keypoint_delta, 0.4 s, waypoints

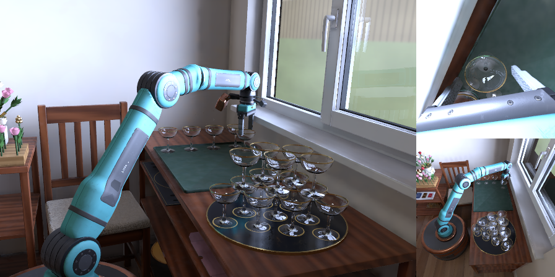R 185 418 1792, 0 100 0, -45 0 -89, 110. Base. Camera 1295, 1 25 97, 100 -3 0

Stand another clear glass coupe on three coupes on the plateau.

R500513499501499501501500501 B500500500
